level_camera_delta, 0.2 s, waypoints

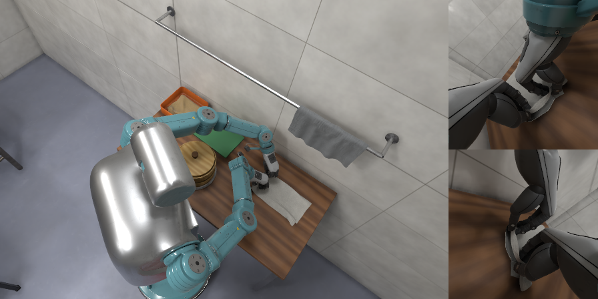R 239 1357 592, 2 100 -1, 99 -2 -16, 8, tips 16 37 123, 21 59 125, 4 61 125. L 287 1333 645, 0 100 0, -56 1 83, 0, tips 15 -43 123, 22 -55 125, 4 -55 124. Base. Camera 1372, 5 87 50, 100 -6 0

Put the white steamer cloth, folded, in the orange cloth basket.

R502503499500500500492t501515494i500490496m500494498 L500501501500499500500t502485494i498511496m500504499 B500500500
